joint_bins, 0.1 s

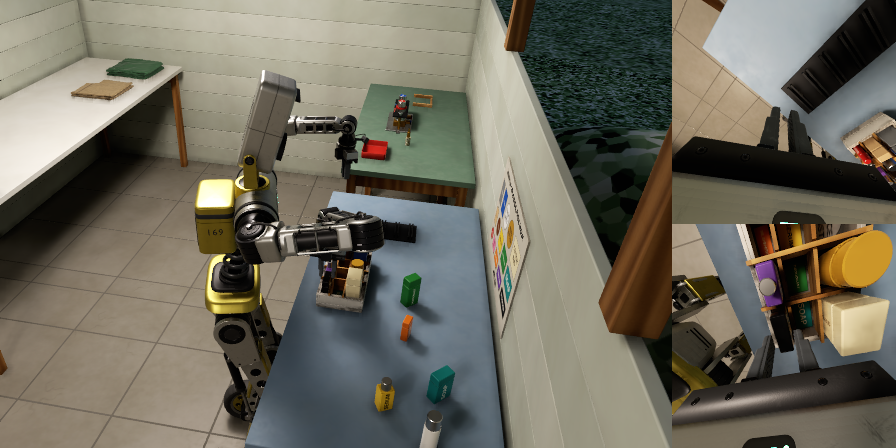R joints 107 20 -114 131 -89 66 33, 267 -48 111, 0 0 -100, 96 -28 0, 28. L joints 110 83 -103 97 -86 96 29, 389 460 196, 0 0 -100, 25 -97 1, 13. Torso joints 464. Base. Camera 86 -1414 1189, 12 83 -54, 99 -12 5

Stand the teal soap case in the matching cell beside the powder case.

135 141 134 129 139 135 111 158 128 128 128 128 128 128 128 29 128 128 128 128
